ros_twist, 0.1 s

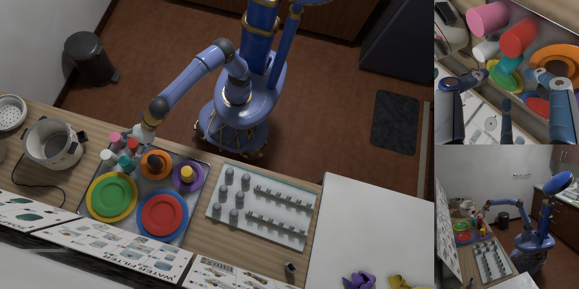R 624 -232 140, 52 -33 -78, 13 94 -31, 71, tips 0 -43 146, 38 22 147, -38 22 147. Base. Camera 851 232 1282, -32 -14 -94, -41 91 1

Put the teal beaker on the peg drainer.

twist: {linear: {x: 0.028, y: -0.018, z: -0.012}, angular: {x: -0.03, y: -0.06, z: 0.00}}
gripper: {position: 0.071}
thumb: {thumb_x: 0.000, thumb_y: 0.000, thumb_z: 0.000}
index: {index_x: 0.000, index_y: 0.000, index_z: 0.000}
middle: {middle_x: 0.000, middle_y: 0.000, middle_z: 0.000}
cmd_vel: {linear: {x: 0.000, y: 0.000}, angular: {z: 0.00}}
